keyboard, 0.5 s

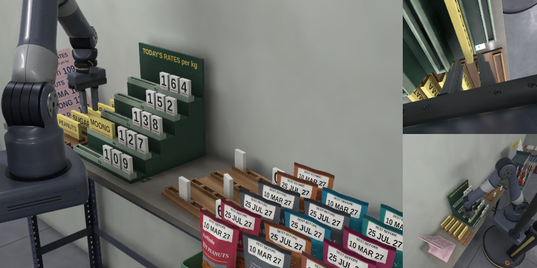R -362 622 1810, 0 100 -1, -74 0 -67, 27. Base. Camera 762, -1 37 93, 100 2 0

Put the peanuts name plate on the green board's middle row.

> a78 f32 w73 i1 q1
